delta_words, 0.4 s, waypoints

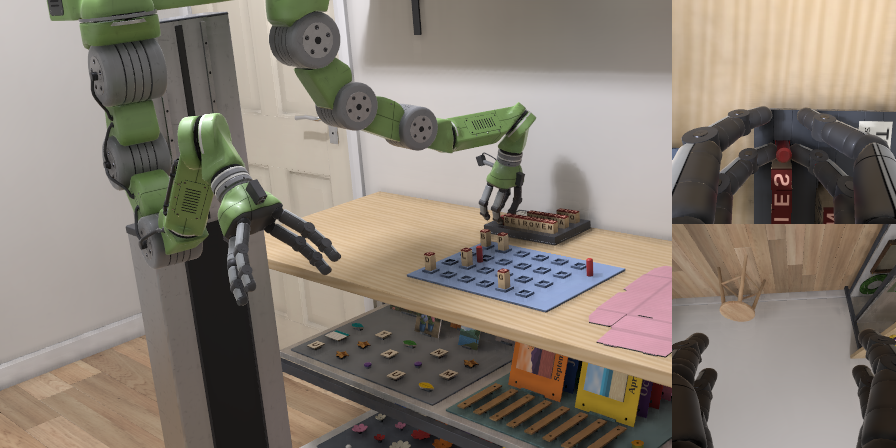R -115 435 1256, 44 71 -55, 78 0 63, 126, tips 18 -74 147, 18 74 147, -18 74 147, -18 -74 147. L 335 676 2236, -19 96 21, 73 0 68, 21, tips 18 19 146, 18 -19 147, -18 -12 144, -18 12 145. Base. Camera 1518, -3 28 96, 99 10 0

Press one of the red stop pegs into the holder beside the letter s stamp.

R right 1 tipaway 1 L up 5 tipleft 1t500500500i500500500m500514495r500487495 B500500500
